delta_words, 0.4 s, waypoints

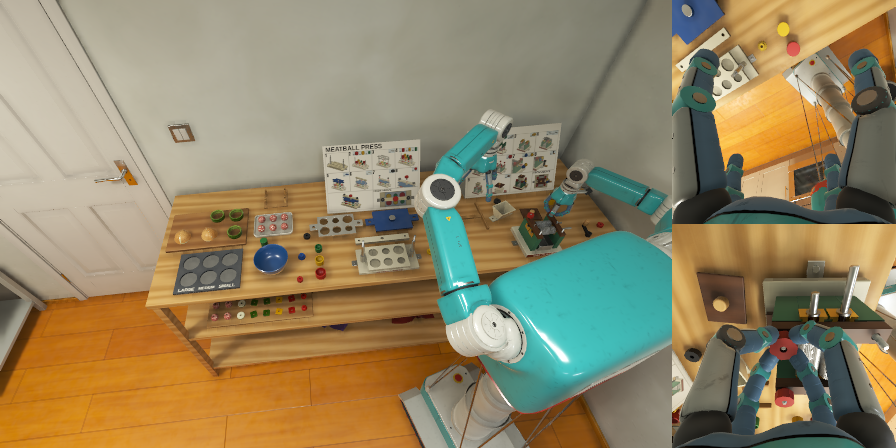R 819 1083 962, -3 100 1, -64 -1 -77, 17, tips 0 -16 122, 15 0 123, 0 15 122, -15 0 123. L 406 793 833, 0 100 0, 94 0 35, 126, tips 0 73 123, 73 0 123, 0 -73 123, -73 0 123. Base. Camera 1211, -3 76 65, 100 4 0

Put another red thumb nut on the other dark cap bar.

R right 1 down 1 near 1 tipnear 1 cw 54 tipleft 1 close 15t500522486i471497481m500472480r529497480 L right 0 B500500500
